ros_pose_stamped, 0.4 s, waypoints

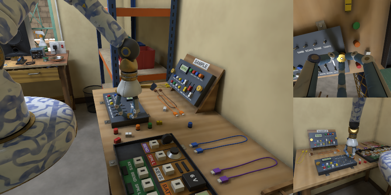R 420 160 45, -1 1 -100, -68 -74 0, 18, tips 0 -18 145, 12 10 144, -16 8 145. Base. Camera 269 -465 426, 30 85 -43, 95 -32 1
pose: {position: {x: 0.4200, y: 0.1597, z: 0.0454}, orientation: {x: -0.932, y: 0.363, z: 0.004, w: 0.003}}
gripper: {position: 0.0183}
thumb: {thumb_x: 0.0000, thumb_y: -0.0179, thumb_z: 0.1445}
index: {index_x: 0.0120, index_y: 0.0096, index_z: 0.1437}
middle: {middle_x: -0.0164, middle_y: 0.0080, middle_z: 0.1450}
base: {forward: 0.0000, left: 0.0000, turn_left: 0.000}

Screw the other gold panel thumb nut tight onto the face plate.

pose: {position: {x: 0.4237, y: 0.1603, z: 0.0506}, orientation: {x: -0.982, y: 0.190, z: 0.001, w: 0.002}}
gripper: {position: 0.0203}
thumb: {thumb_x: 0.0000, thumb_y: -0.0201, thumb_z: 0.1446}
index: {index_x: 0.0130, index_y: 0.0086, index_z: 0.1437}
middle: {middle_x: -0.0166, middle_y: 0.0080, middle_z: 0.1446}
base: {forward: 0.0002, left: 0.0000, turn_left: 0.000}
